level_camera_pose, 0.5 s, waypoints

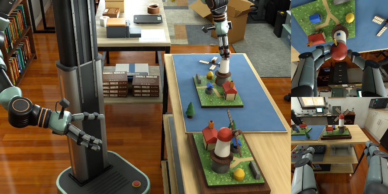R -145 672 872, 96 29 2, 4 -3 -100, 126, tips 0 -75 146, 12 74 147, -12 74 147. L 357 672 1444, 26 96 -6, 23 0 97, 38, tips 0 27 145, 12 -28 147, -12 -28 147. Base. Camera 862, 0 53 85, 100 0 0
R464668468596529502504497400126t500500500i500500500m500500500 L589668611526596494523500597038t500500500i500500500m500500500 B500500500

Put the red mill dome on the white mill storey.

L589670612524597493524501597022t500490497i500507499m500509498
